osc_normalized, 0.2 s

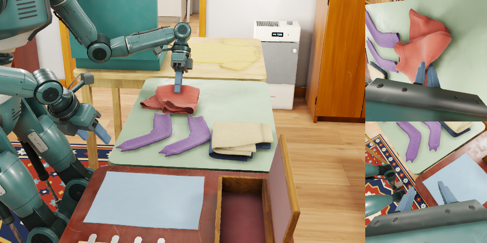R 358 -237 870, 28 51 -81, 94 -34 11, 59. L 455 323 780, 1 -50 -87, -1 87 -50, 7. Base. Camera 763 -1235 1414, -17 89 -43, 98 18 0

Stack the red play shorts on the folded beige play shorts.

[0.000, 0.000, 0.000, 0.000, 0.000, 0.000, -0.08, 0.003, -0.029, 0.121, -0.015, -0.008, 0.013, 0.92, 0.000, 0.000, 0.000]
